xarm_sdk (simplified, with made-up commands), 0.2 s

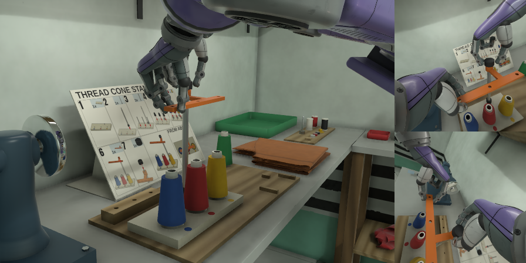R 510 97 301, 1 -2 -100, 61 79 -1, 31, tips 15 24 124, 24 69 125, 7 70 126, -10 40 62. L 450 219 267, 1 -31 -95, -100 -1 0, 16, tips 15 -30 124, 24 -61 125, 7 -61 125, -10 -43 56. Base. Camera 41 734 360, 55 -81 -21, -82 -57 1
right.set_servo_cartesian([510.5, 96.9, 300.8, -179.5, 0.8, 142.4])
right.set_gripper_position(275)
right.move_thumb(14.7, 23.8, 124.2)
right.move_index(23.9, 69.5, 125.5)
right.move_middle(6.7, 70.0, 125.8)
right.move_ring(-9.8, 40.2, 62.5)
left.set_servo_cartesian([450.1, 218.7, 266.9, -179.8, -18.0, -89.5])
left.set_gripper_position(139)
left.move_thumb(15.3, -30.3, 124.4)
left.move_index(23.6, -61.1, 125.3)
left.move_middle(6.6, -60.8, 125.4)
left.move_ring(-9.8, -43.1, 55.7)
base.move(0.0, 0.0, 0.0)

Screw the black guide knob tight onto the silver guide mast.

right.set_servo_cartesian([511.4, 97.2, 299.8, -179.6, 0.1, 168.4])
right.set_gripper_position(278)
right.move_thumb(15.1, 23.8, 124.2)
right.move_index(23.9, 69.6, 125.5)
right.move_middle(6.7, 70.7, 125.8)
right.move_ring(-9.6, 40.4, 64.8)
left.set_servo_cartesian([450.1, 218.7, 266.8, -179.8, -17.9, -89.5])
left.set_gripper_position(7)
left.move_thumb(16.4, -41.2, 121.3)
left.move_index(22.9, -56.7, 124.0)
left.move_middle(6.2, -54.9, 122.9)
left.move_ring(-9.8, -43.2, 55.6)
base.move(-0.1, -0.1, 0.0)
